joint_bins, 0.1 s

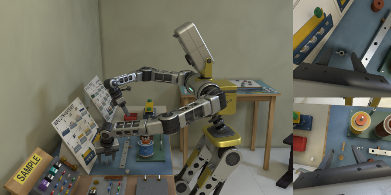R joints 97 24 -98 66 -68 109 -146, 469 -162 148, -42 -8 -90, -18 98 0, 59. L joints 79 31 -88 52 -73 69 -65, 597 186 28, 7 -42 -91, -98 -17 1, 59. Torso joints 363. Base. Camera 555 1540 733, -12 -95 -28, -99 13 -2

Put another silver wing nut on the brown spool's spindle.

128 128 128 128 128 128 128 137 128 128 128 129 128 128 128 136 128 128 128 128
